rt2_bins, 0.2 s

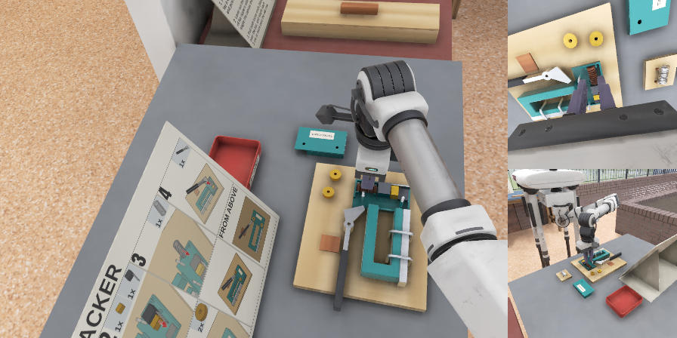R 664 -41 69, 1 1 -100, 8 -100 0, 19. Base. Camera 639 393 741, 28 -49 -83, -94 -33 -13

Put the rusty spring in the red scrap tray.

0 128 127 127 128 128 130 211 128 128 128
